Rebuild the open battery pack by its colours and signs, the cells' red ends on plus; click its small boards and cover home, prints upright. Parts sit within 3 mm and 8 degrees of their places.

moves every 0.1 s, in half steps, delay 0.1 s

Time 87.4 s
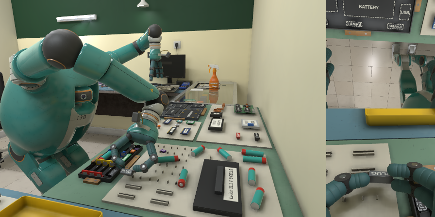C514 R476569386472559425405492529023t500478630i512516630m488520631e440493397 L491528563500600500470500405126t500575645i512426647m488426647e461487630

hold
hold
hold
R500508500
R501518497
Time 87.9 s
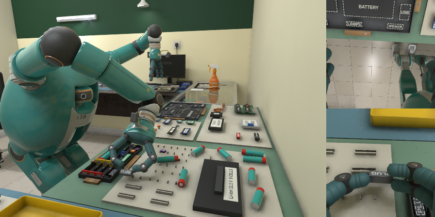C514 R476570386473560424404492527023t500478630i512516630m488520631e440493397 L491528563500600500470500405126t500575645i512426647m488426647e461487630

R502520499
R500516500499500498500
R500510500
R500506500
hold
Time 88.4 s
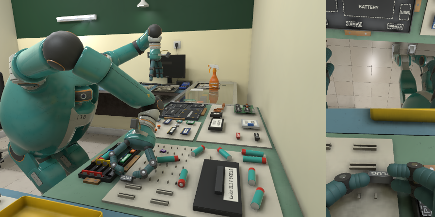C514 R476573385474560424404492527023t500478630i512516630m488520631e440495397 L491528563500600500470500405126t500575645i512426647m488426647e461487630

hold
Ri500499500m500495498
Rt500501500i500499500m500498500
Rt500499500i500501500m500501500
Rt500497500i500503500m500502500
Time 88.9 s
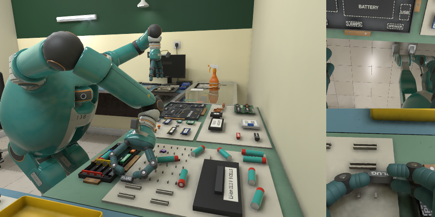C514 R476573385474560424404492527023t500478630i512515630m488520631e440495397 L491528563500600500470500405126t500575645i512426647m488426647e461487630

Rt500496500i500505500m500504500
Rt500494500i500510501m500507500
Ri500509501
hold
Ri500504500m500501499
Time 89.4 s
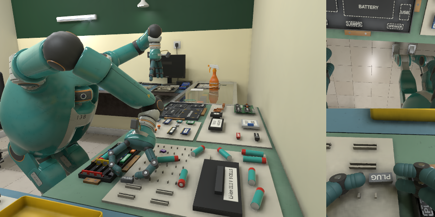C514 R476573385474560424404492527037t500472630i512525630m488527631e440495397 L491528563500600500470500405126t500575645i512426647m488426647e461487630

Ri500502500
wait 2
R500498500
R500488500
R500478500505500498500
R500478500533504490500
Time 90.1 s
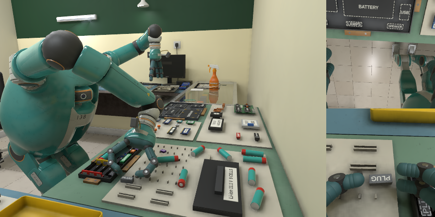C514 R476571385474561425404493527039t500471630i512527630m488527630e439493396 L491528563500600500470500405126t500575645i512426647m488426647e461487630

R499482498563510479500
R497486497575516472500e396476432
R498488501576516469500e395488441
R500490504575516467500e397500449
R500492504569516468500e405508459
